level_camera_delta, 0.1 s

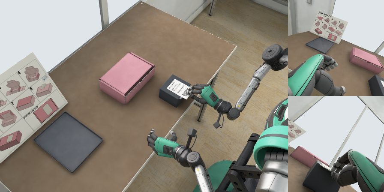R 250 1081 817, -70 49 51, -39 -87 30, 0, tips 15 38 123, 21 51 124, 4 52 125, -12 50 122, -28 49 109. L 104 1019 564, 2 58 81, 100 1 -2, 63, tips 15 -8 125, 21 -85 126, 4 -86 125, -12 -86 121, -28 -88 109. Base. Camera 1164, 2 80 59, 100 -3 0

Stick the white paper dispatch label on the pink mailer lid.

R504485496499500500500t501511496i500496498m500494497r500497498l500500500 L500500500500500500501t500500500i500500500m500500500r499500501
